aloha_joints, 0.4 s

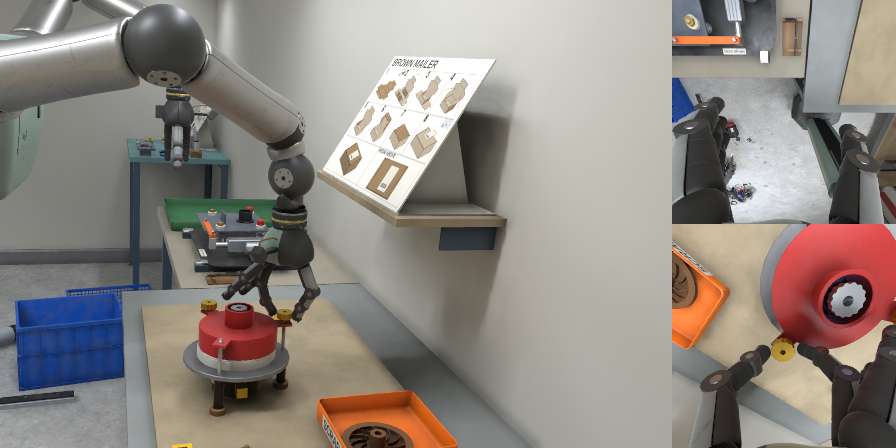R joints 110 32 -127 93 -64 15 7, 574 -230 157, 1 0 -100, -78 62 -1, 30, tips 0 -25 145, 23 103 129, 0 23 147, -23 99 132. L joints -8 132 7 126 -60 30 -130, 399 392 312, 0 0 -100, 0 -100 0, 126, tips 0 76 145, 23 -74 147, 0 -74 147, -23 -74 147. Torso joints 825. Base. Camera 372 -1280 572, 25 94 -23, 97 -24 8
[-0.138, 2.300, 0.127, 2.205, -1.052, 0.530, -2.262, 1.00, 0.000, 0.076, 0.145, 0.023, -0.074, 0.147, 0.000, -0.074, 0.147, -0.023, -0.074, 0.147, 1.924, 0.565, -2.211, 1.623, -1.109, 0.261, 0.129, 0.24, 0.000, -0.025, 0.145, 0.023, 0.103, 0.129, 0.000, 0.023, 0.147, -0.023, 0.099, 0.132, 0.825, 0.000, 0.000, 0.000]

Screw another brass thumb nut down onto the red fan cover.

[-0.138, 2.300, 0.127, 2.205, -1.052, 0.531, -2.262, 1.00, 0.000, 0.076, 0.145, 0.023, -0.074, 0.147, 0.000, -0.074, 0.147, -0.023, -0.074, 0.147, 1.917, 0.567, -2.199, 1.618, -1.121, 0.258, 0.189, 0.15, 0.000, -0.020, 0.145, 0.023, 0.102, 0.129, 0.000, 0.017, 0.147, -0.023, 0.102, 0.129, 0.825, 0.000, 0.000, 0.000]
